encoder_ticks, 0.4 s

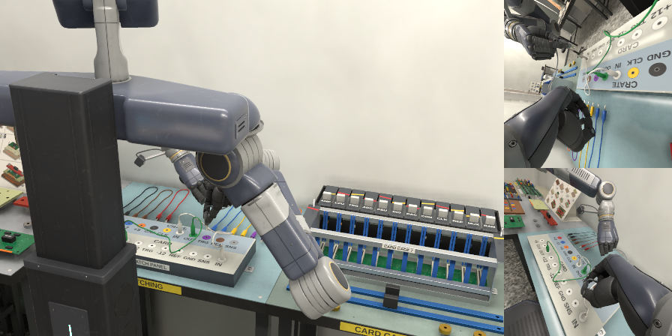R joints 100 42 -110 143 59 -74 12, 268 -83 151, -15 33 -93, 80 59 7, 0, tips 15 39 123, 16 58 126, 7 46 63, -11 43 56, -22 42 51. L joints 33 75 -98 82 116 -59 -104, 456 15 86, 28 -27 -92, 68 73 0, 0, tips 18 -38 106, 19 -52 108, 6 -45 62, -10 -43 56, -22 -42 51. Torso joints 559. Base. Camera -829 -551 787, 88 28 -39, 31 -95 1
3181,2523,801,3674,2717,1207,2186,0,15,39,123,16,58,126,7,46,63,-11,43,56,-22,42,51,2429,2906,936,2985,3373,1371,865,0,18,-38,106,19,-52,108,6,-45,62,-10,-43,56,-22,-42,51,559,0,0,2048

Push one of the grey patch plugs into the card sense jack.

3213,2640,588,3600,2640,1445,2164,0,19,65,111,22,28,111,7,46,63,-11,43,55,-21,41,51,2527,2822,971,3022,3372,1395,652,0,18,-43,103,20,-47,104,6,-44,63,-10,-43,56,-21,-41,51,559,0,0,2048
